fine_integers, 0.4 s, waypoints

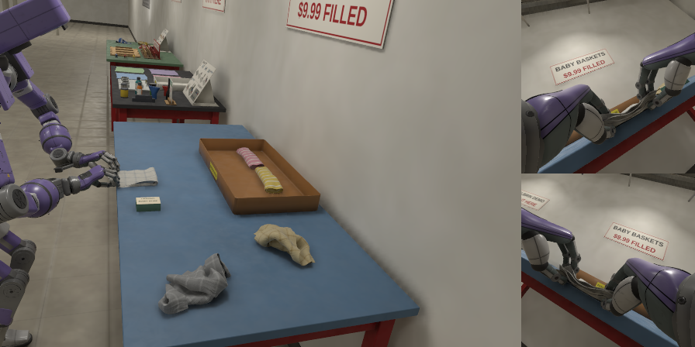R 440 -4 12, 77 33 -55, 54 13 83, 2, tips 15 39 123, 21 56 125, 4 56 125, -13 52 122. L 441 96 11, 75 -36 -55, -53 16 -83, 6, tips 16 -38 123, 20 -57 124, 4 -61 125, -13 -56 122. Base. Camera 427 -1517 694, 34 86 -37, 94 -32 12
44033,-385,1202,14123,19513,11169,171,1526,3899,12323,2077,5552,12521,404,5588,12496,-1316,5179,12239,44114,9551,1094,-13770,19890,-11289,613,1581,-3775,12266,2043,-5711,12426,416,-6065,12451,-1254,-5620,12195,0,0,0

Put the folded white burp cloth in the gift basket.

44013,-392,1127,14145,19536,11154,0,1724,5316,11830,2077,4552,12121,468,4989,12311,-1296,5034,12196,44117,9536,1099,-13756,19890,-11292,41,1594,-3898,12295,2059,-5541,12474,418,-5790,12442,-1258,-5510,12210,8,-4,0
